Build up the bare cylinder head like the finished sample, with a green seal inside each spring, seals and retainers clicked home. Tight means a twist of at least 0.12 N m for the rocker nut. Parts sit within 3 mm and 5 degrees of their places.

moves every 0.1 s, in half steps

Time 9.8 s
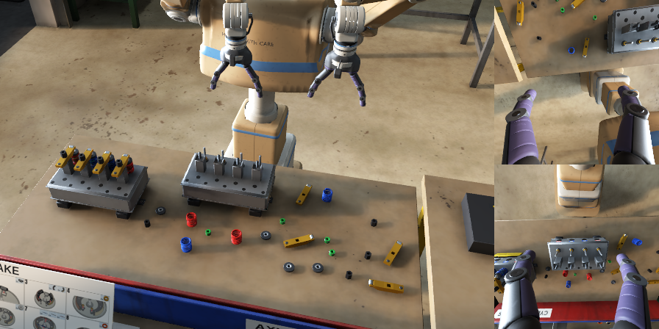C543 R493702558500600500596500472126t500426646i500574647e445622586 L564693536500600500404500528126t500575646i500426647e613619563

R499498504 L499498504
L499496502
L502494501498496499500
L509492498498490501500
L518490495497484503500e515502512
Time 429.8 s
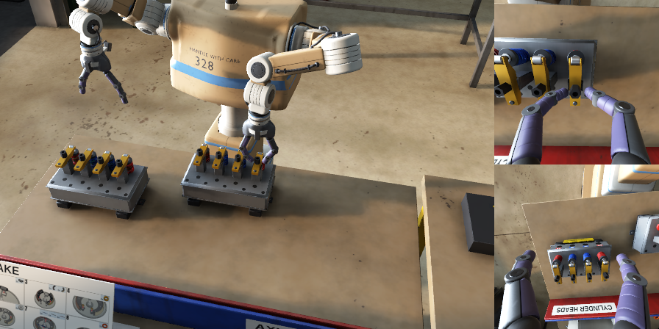C543 R391708559500600500594500467126t500426646i500574647e367635607 L509738520500600500599500485025t500521646i500479647e558646516

L501498502500398500500
L501498502499432502500
hold
L501496502500496500500
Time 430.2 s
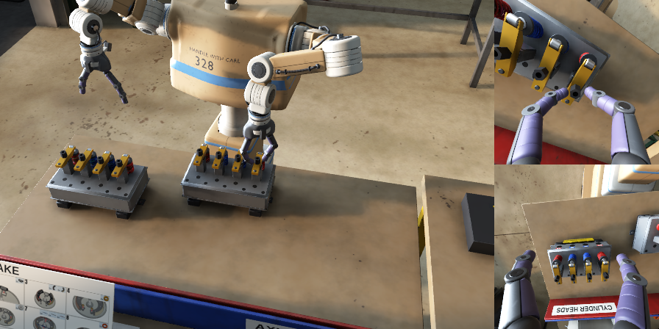C543 R391708559500600500594500467126t500426646i500574647e367635607 L509738520500600500594500533025t500521646i500479647e559647515

hold
L501498502
Lt500495500i500505500
hold
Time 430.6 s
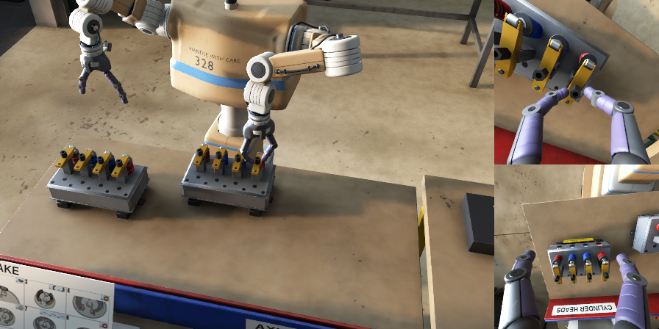C543 R391708559500600500594500467126t500426646i500574647e367635607 L509738520500600500594500533020t500518646i500482647e559647515

Lt500495500i500505500
Lt500495500i500505500
Lt500495500i500500499
Lt500495500i500499500
Lt500491496i500515494
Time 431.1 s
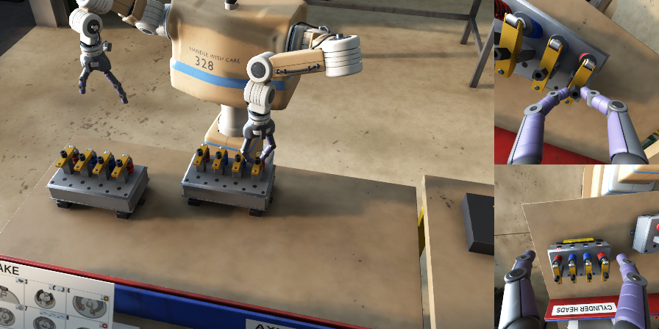C543 R391708559500600500594500467126t500426646i500574647e367635607 L509738520500600500594500533013t500512647i500483647e559647515

Lt500476485i500539477
Lt500463472i500554455
Lt500460468i500555448
L502496501500502500500t500461469i500555449
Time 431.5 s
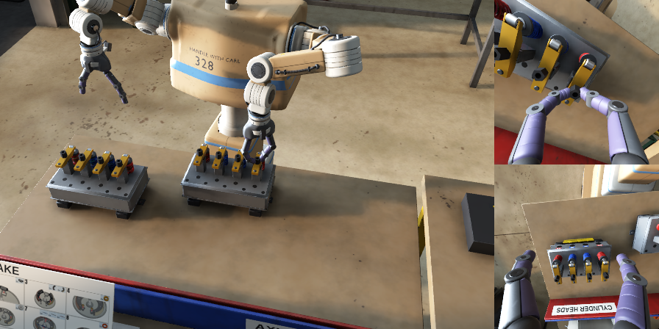C543 R391708559500600500594500467126t500426646i500574647e367635607 L509738520500600500594500533008t500510645i500486646e559647515

L502496501500518500500
L502496501500542500500t500462470e497492503
L500496500498574499500
L500496500498600499500
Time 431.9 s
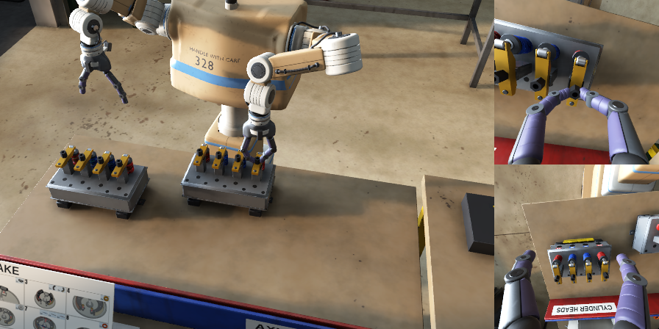C543 R391708559500600500594500467126t500426646i500574647e367635607 L509738520500600500600500495008t500510645i500485646e558646516

L500496500500612500500
L500496500500614500500e496490505
L499496502500616500500
L499496502500618500500
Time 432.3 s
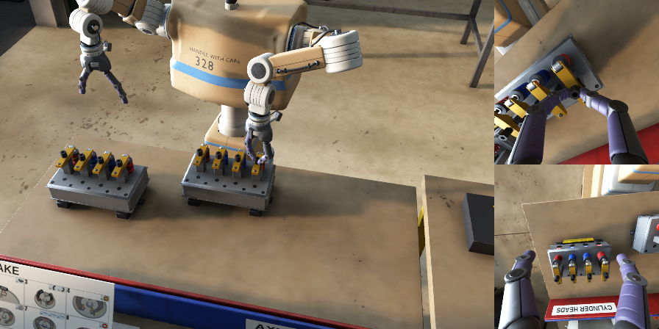C543 R391708559500600500594500467126t500426646i500574647e367635607 L509738520500600500563500423008t500510645i500485646e558645517

L499496502500616500500
L499496504498616499500e490488506
L499496504498616499500
L499496504500614500500
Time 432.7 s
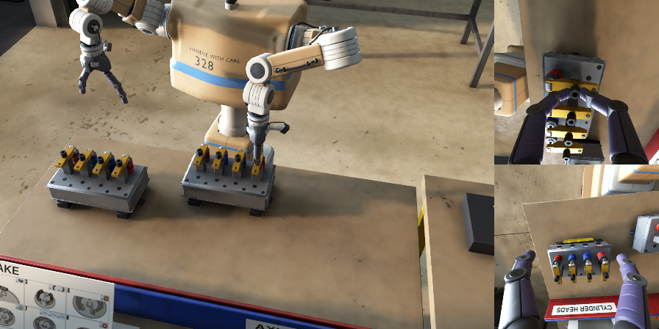C543 R391708559500600500594500467126t500426646i500574647e367635607 L508738520500600500486500401008t500510645i500485646e557643517

L501496504500616500500
L501496504498618499500e494488507
L501496504498614499500
L503496505500616500500
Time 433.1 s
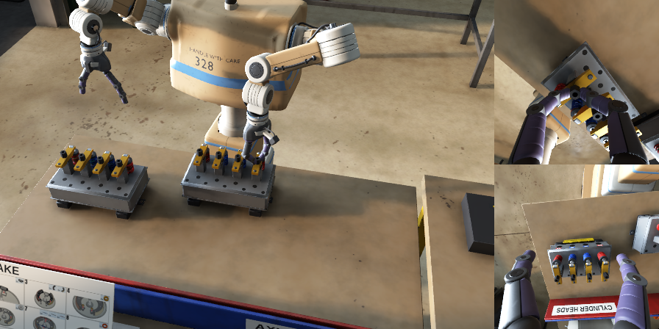C543 R391708559500600500594500467126t500426646i500574647e367635607 L508738520500600500417500445008t500510645i500485646e556641518

L503496505500616500500
L503496505499616502500e498490506
L505496505500616500500
L505496504500614500500
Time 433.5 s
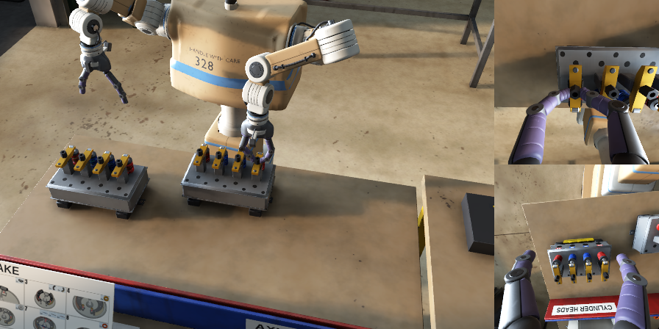C543 R391708559500600500594500467126t500426646i500574647e367635607 L508738521500600500403500526008t500510645i500485646e555640519

L505496504500614500500
L505496504499616502500e500490506
L506496502500616500500
L506496502500614500500
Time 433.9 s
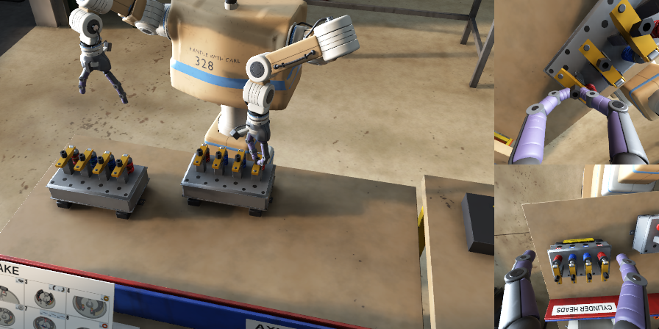C543 R391708559500600500594500467126t500426646i500574647e367635607 L508738521500600500445500584008t500510645i500485646e555638520

L504496501500616500500
L504496499500610500500e501492504
L504496499500576500500
L504496501500540500500
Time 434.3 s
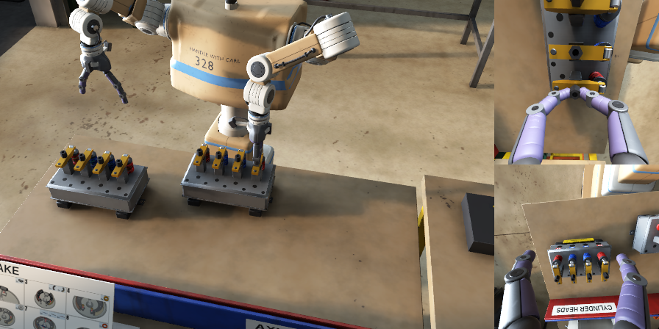C543 R391708559500600500594500467126t500426646i500574647e367635607 L509738521500600500518500598008t500510645i500485646e555637521

L502496501500518500500
hold
hold
L502496501500496500500t500469480i500547466
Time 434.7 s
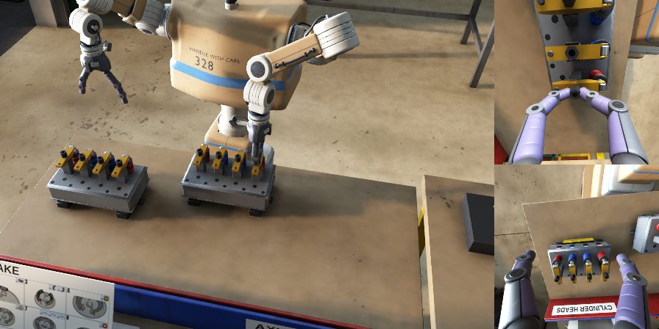C543 R391708559500600500594500467126t500426646i500574647e367635607 L509738521500600499523500597008t500510645i500485646e555637521

L502496501500494500500t500489495i500519492
L502496501500488500500t500501500i500499500
L502496501502474501500t500503500i500497500
L501496502502442501500t500504500i500495500
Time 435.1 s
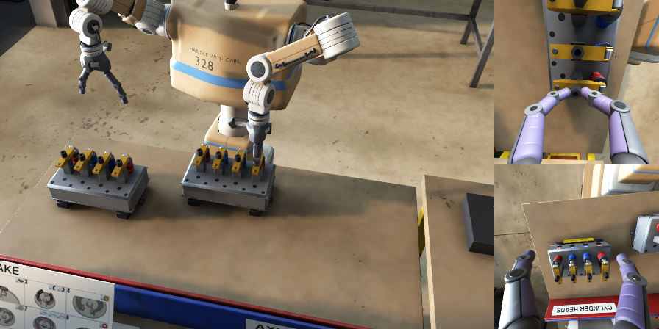C543 R391708559500600500594500467126t500426646i500574647e367635607 L509738521500600500507500600015t500514645i500483646e555637521

L501498502500410500500t500502499e501504498
L501498502500396500500i500498500
L499498502500392500500i500501500
L499498502500390500500i500501500
